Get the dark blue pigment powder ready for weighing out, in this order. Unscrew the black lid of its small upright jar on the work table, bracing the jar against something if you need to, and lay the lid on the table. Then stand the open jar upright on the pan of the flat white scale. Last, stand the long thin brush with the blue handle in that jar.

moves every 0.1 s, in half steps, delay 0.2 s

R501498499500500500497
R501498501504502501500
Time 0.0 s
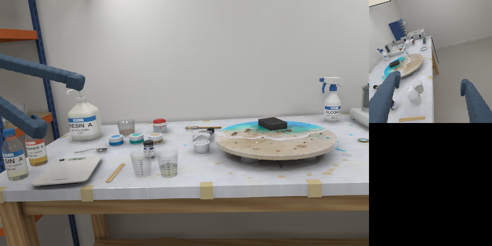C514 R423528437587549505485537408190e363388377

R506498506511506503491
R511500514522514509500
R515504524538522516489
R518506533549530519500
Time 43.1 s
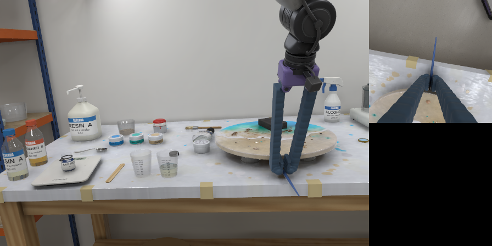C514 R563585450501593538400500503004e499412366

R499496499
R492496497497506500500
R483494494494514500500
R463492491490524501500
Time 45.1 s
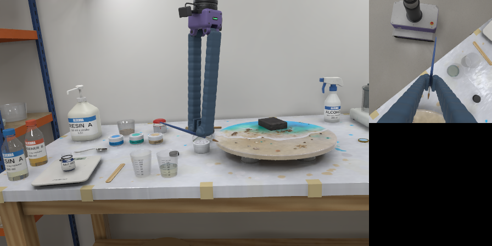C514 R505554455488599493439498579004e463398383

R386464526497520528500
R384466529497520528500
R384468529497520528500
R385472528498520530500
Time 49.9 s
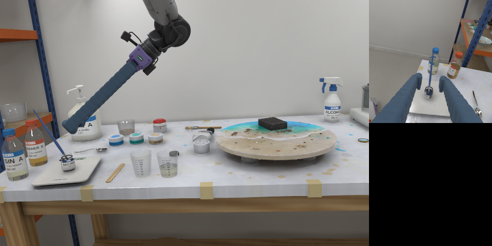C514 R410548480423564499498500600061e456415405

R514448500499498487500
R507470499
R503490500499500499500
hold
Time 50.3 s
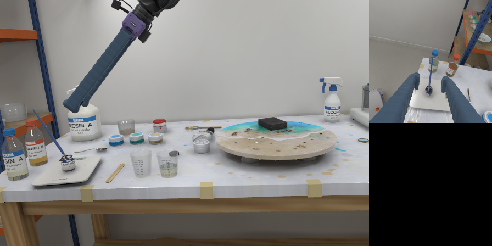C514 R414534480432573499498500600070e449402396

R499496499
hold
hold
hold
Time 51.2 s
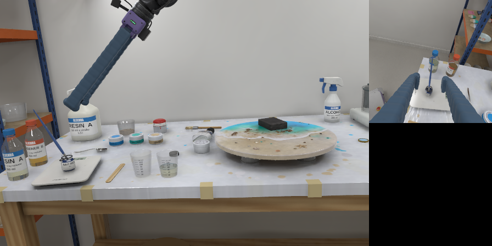C514 R414533480432573498498500600070e449402396

done
